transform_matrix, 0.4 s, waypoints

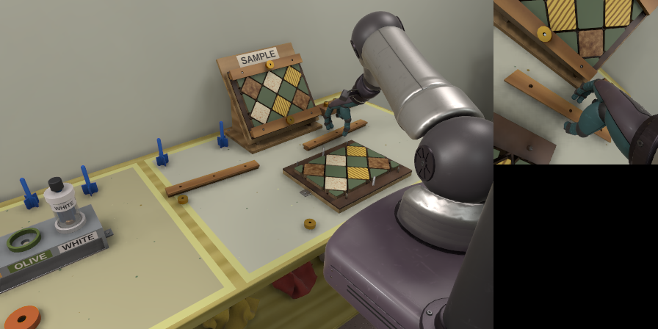R 645 -394 30, 1 0 -100, 100 4 1, 50, tips 15 13 125, 24 79 125, 6 79 125, -10 40 66, -22 38 59. Base. Camera -134 464 610, 72 -45 -53, -55 -83 -4
matrix: -0.037 0.999 0.006 0.645 0.999 0.037 -0.001 -0.394 -0.001 0.006 -1.000 0.030; gripper: 0.050; thumb: 0.015 0.013 0.125; index: 0.024 0.079 0.125; middle: 0.006 0.079 0.125; ring: -0.010 0.040 0.066; little: -0.022 0.038 0.059
base: 0.000 0.000 0.000

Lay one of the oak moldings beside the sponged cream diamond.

matrix: -0.038 0.999 0.006 0.646 0.999 0.038 -0.001 -0.393 -0.002 0.006 -1.000 0.020; gripper: 0.045; thumb: 0.015 0.015 0.125; index: 0.024 0.077 0.125; middle: 0.006 0.077 0.125; little: -0.021 0.038 0.059
